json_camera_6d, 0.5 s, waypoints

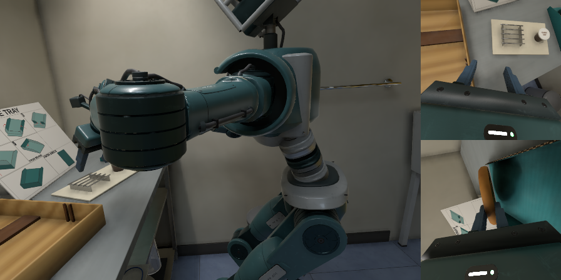R -335 -19 1134, -84 48 25, 53 84 15, 19. L -296 54 641, -47 70 55, 55 -25 79, 60. Base. Camera 1147, -6 -96 -26
{"right": {"position": [-0.335, -0.019, 1.134], "rotation": [0.134, -0.261, 0.956, 0.528, 0.835, 0.154], "gripper": 0.019}, "left": {"position": [-0.296, 0.054, 0.641], "rotation": [-0.692, -0.671, 0.265, 0.551, -0.255, 0.794], "gripper": 0.060}, "base": [0.000, 0.000, 0.000]}

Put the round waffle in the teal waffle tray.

{"right": {"position": [-0.337, -0.009, 1.137], "rotation": [0.135, -0.256, 0.957, 0.606, 0.785, 0.125], "gripper": 0.046}, "left": {"position": [-0.296, 0.054, 0.641], "rotation": [-0.692, -0.671, 0.265, 0.551, -0.255, 0.794], "gripper": 0.060}, "base": [0.000, 0.000, 0.000]}
